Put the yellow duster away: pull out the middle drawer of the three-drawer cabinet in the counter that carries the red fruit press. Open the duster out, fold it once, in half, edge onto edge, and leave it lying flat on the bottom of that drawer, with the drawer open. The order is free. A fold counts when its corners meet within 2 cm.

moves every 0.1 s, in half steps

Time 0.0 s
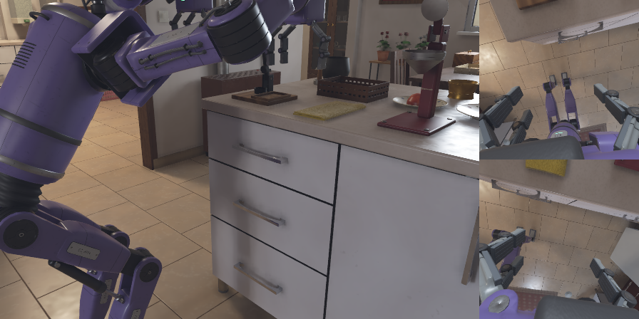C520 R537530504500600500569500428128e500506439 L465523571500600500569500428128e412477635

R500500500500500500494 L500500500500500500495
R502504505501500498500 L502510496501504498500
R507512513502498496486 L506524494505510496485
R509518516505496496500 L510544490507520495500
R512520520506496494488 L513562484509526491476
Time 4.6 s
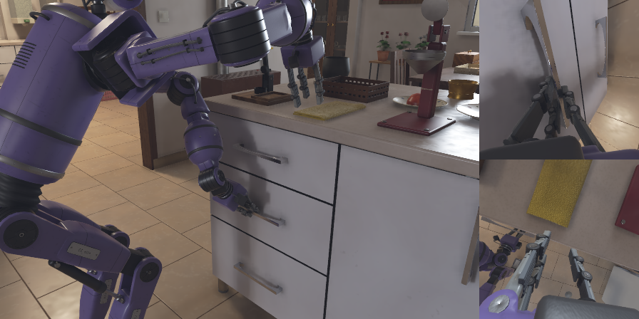C520 R550554529525594524578495438045e500508438 L508668571550572548448570450012e451559589

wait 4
L504490505
L495486497
L482484483
L461484463504498497500
L442486444505498496500
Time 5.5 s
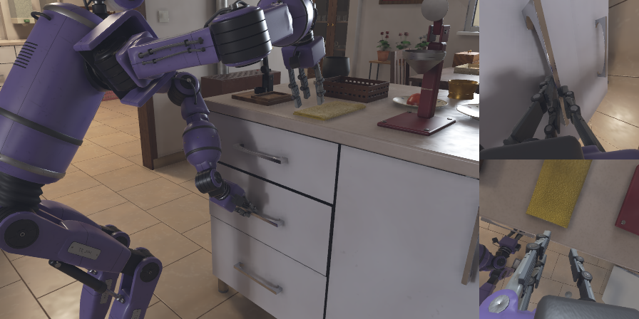C520 R551554529524594524578495438045e500508438 L505667568552570550450572452013e451559588

L423494420506496494500
L417498414506494494500
L425502419
L430504424e486538463
L427506420
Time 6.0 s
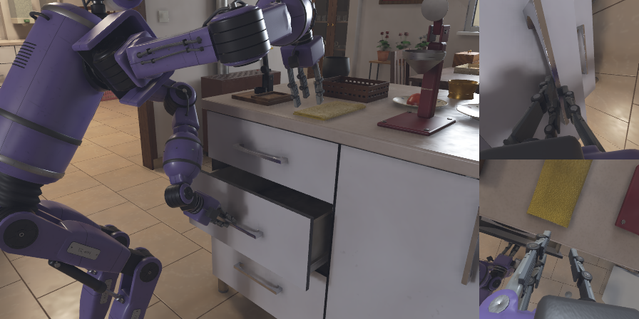C520 R550554529525594524578495438045e500508438 L485667549553566553453575454012e450566577

L426508417496498503500e480544462
L425510416494500503500
L424508418489506508500e483530473
L423504420486512513500
L500500500500500500500
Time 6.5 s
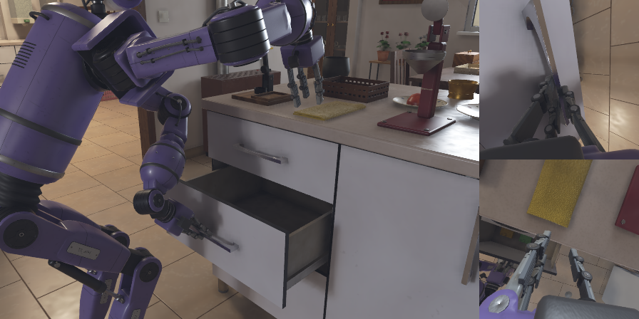C520 R550553529525594524578495438045e500508438 L465667530551571548448570451012e446574569

hold
L535500532
hold
hold
hold
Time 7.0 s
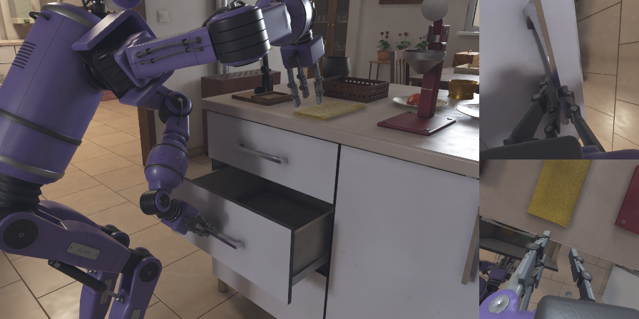C520 R550553529525594524578495438045e500508438 L471667536552568551451573453012e446572570

L493500492
L500500500
hold
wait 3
L500500500
L492500494
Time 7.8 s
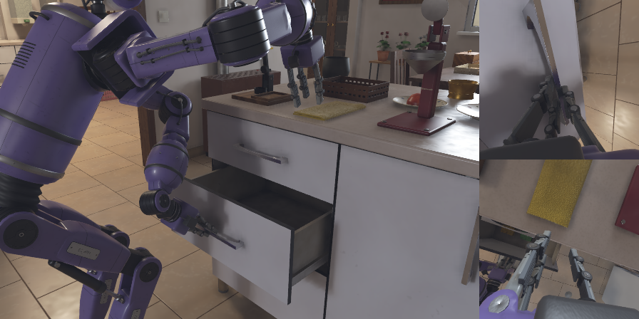C520 R550553529525594524578495438045e500508438 L471667536552568552451574453012e446572569

L482500483e488518496
L471500473e484526491
L465500468e482528488
L466500466e483524484
L466500466
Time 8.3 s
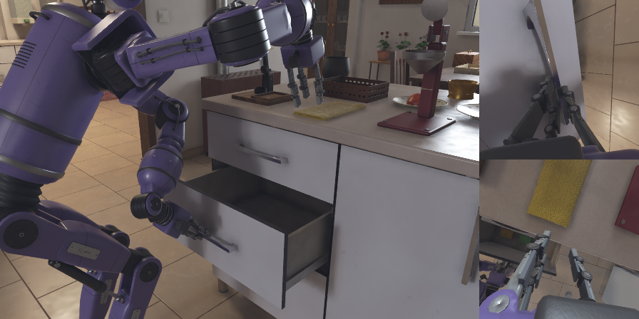C520 R550553529525594524578495438045e500508438 L466667531553567552451574453012e443578567

L466500466
L466500466e483524482
L465500468e479526484
L465500468e482520479
L465500468e481522481
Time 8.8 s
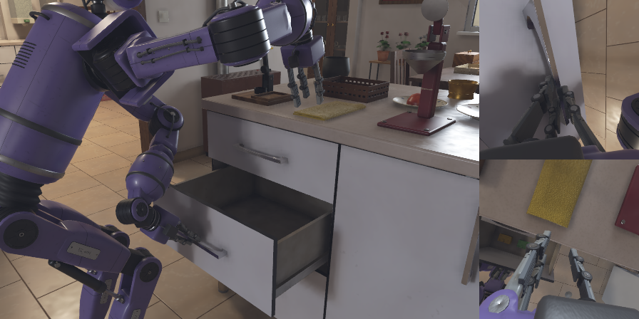C520 R550553529525594524578495438045e500508438 L457667523553567552451574453012e439583562

L467500469e480522482
L470500471e480520482
L475500475e482518488
L483500484e488512493
hold
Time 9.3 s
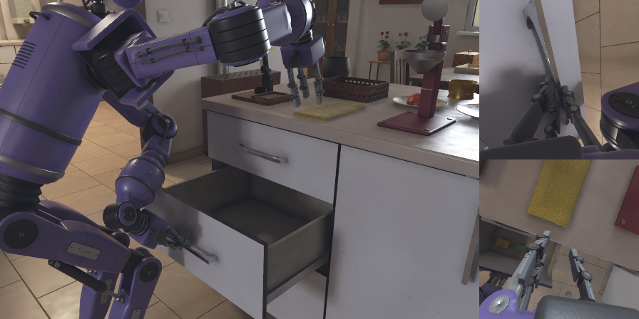C520 R550553529525594524578495438045e500508438 L451667517553567552451574453012e434588559

hold
hold
Re503512499 L497500496
hold
Re504518500
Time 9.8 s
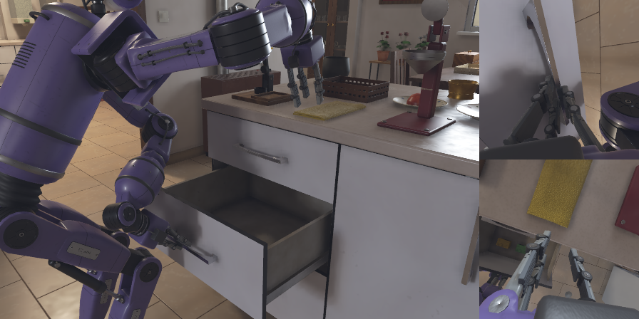C520 R550553529525594524578495438045e500509438 L451667517553567552451574453012e434588559

Re508526502
Re508526502
Re506522501
Re506526501
Re509530505
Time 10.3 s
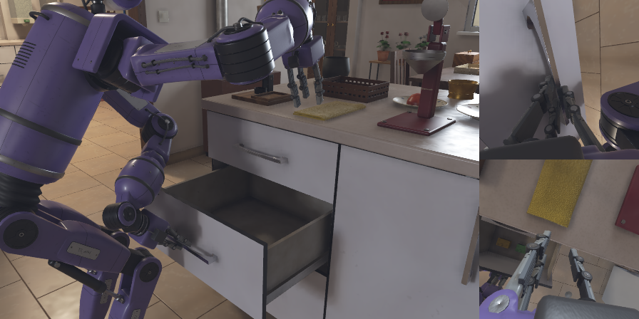C520 R550554529525594524578495438045e502516439 L451667517553567552451574453012e434588559

Re509532505
Re509536505
Re512538511
Re511544513 Le499500497
Re511548513
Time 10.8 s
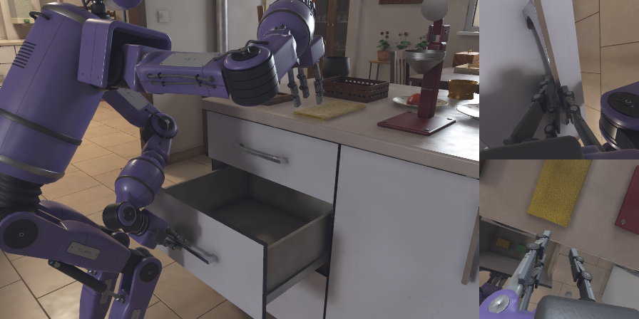C520 R550553529525594524578495438045e505527441 L451667517553567552451574453012e434588559

Re513554518
Re515556526
Re515556531
Re513556532
Re511544531
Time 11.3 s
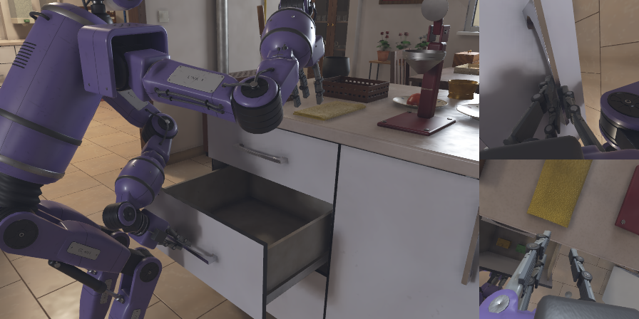C520 R550553529525594524578495438045e509542449 L451667517553567552451574453012e434588559

hold
hold
hold
hold
Re495476484
